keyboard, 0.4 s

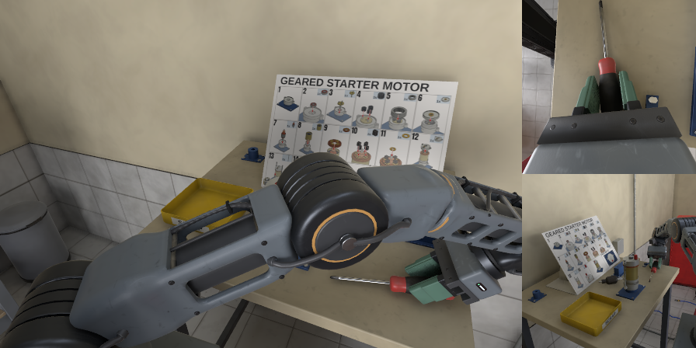R 245 448 365, -69 71 16, 23 0 97, 33. Base. Camera 471, -3 51 86, 100 6 0

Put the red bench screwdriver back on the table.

> z21
